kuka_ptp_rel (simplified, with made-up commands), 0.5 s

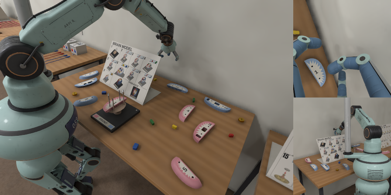R joints -27 50 70 56 29 -22, 636 440 223, 32 63 -71, 93 -7 36, 70, tips 0 -49 141, -15 -9 114, -53 31 147. Torso joints 311. Base. Camera 321 -564 598, 14 80 -58, 99 -14 4

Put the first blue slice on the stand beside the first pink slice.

PTP_REL {A1 -0.09, A2 -0.05, A3 0.07, A4 -0.06, A5 -0.11, A6 0.07}
GRIP(70.0)
SET_base({forward 53.2, left -48.5, turn_left -0.02})
